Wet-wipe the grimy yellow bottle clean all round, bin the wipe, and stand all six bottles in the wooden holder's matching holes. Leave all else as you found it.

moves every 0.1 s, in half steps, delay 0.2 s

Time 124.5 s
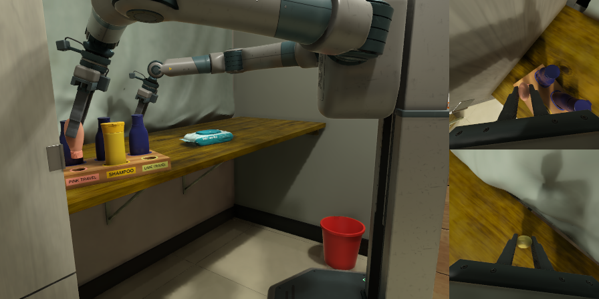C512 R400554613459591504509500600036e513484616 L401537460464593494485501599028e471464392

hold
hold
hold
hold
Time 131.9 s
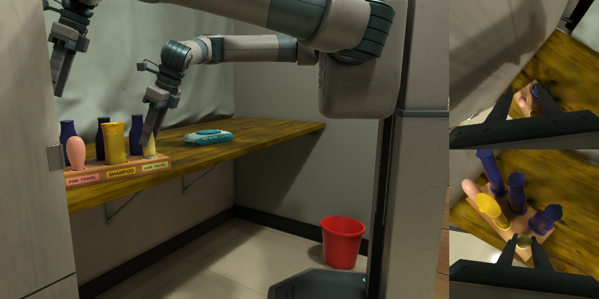C512 R441548492461591512529500596036e489476565 L389512465464593494484501599060e469454404

R502498501500500500534
hold
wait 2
R504496501
R504492501
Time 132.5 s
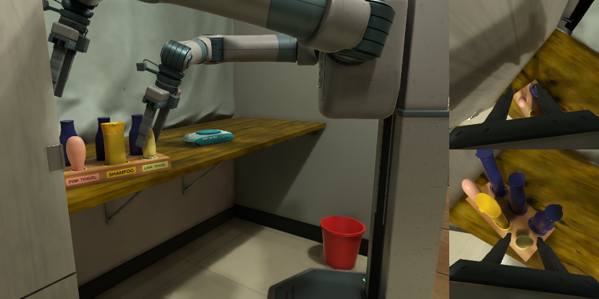C512 R441548492461591512529500596070e489476565 L389512465464593494484501599060e469454404

R506482502
R508466500
R513448499
R515428498e503454503
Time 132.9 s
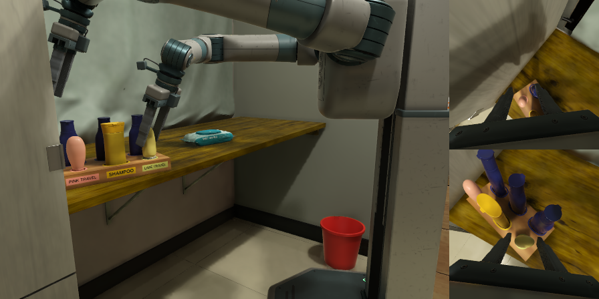C512 R441547492461591512529500596070e489475565 L389512465464593494484501599060e469454404

R516410496
R516392496
R513380497
R508376500
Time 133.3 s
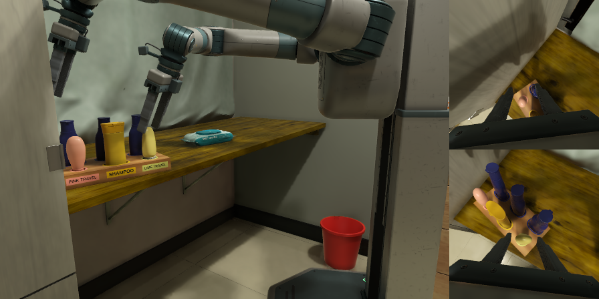C512 R443536491461591512529500596070e489469565 L389512465464593494484501599060e469454404

R506388502
R504410501
R504440501
hold
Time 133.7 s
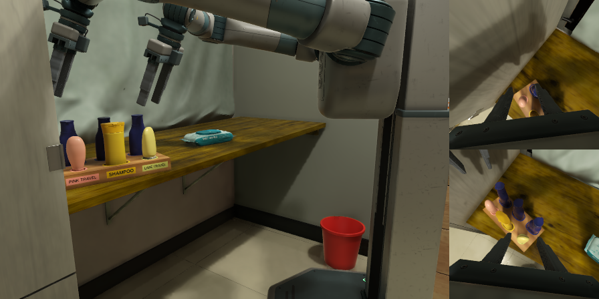C512 R444517491461591512529500596070e491457565 L389512465464593494484501599060e469454404

R501486502
hold
hold
hold
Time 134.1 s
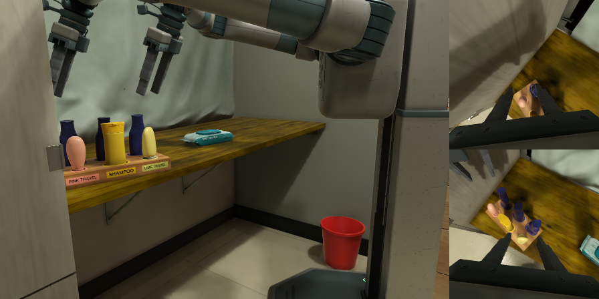C512 R444511491461591512529500596070e492453565 L389512465464593494484501599060e469454404

hold
hold
hold
hold
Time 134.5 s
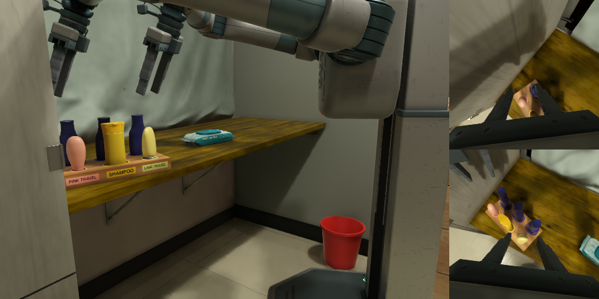C512 R444511491461591512529500596070e492453565 L389512465464593494484501599060e469454404

hold
hold
hold
hold
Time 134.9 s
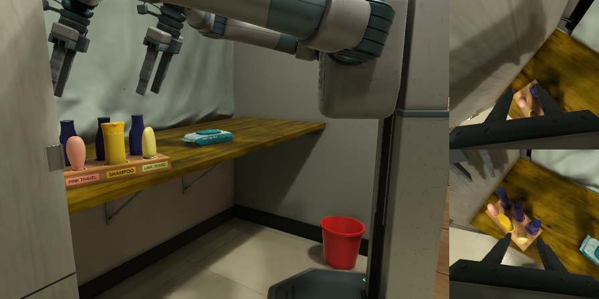C512 R444511491461591512529500596070e492453565 L389512465464593494484501599060e469454404

done
